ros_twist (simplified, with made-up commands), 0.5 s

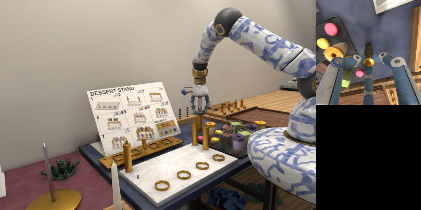R 577 -60 109, 0 0 -100, 66 -75 0, 18, tips 0 -16 146, 15 9 146, -15 10 146. Base. Camera -152 753 399, 78 -58 -22, -61 -79 -4

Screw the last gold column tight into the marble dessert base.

twist: {linear: {x: -0.049, y: 0.136, z: 0.145}, angular: {x: -0.01, y: 0.00, z: 0.91}}
gripper: {position: 0.003}
thumb: {thumb_x: 0.000, thumb_y: 0.000, thumb_z: 0.000}
index: {index_x: 0.000, index_y: 0.000, index_z: 0.000}
middle: {middle_x: 0.000, middle_y: 0.000, middle_z: 0.000}
cmd_vel: {linear: {x: 0.000, y: 0.000}, angular: {z: 0.000}}
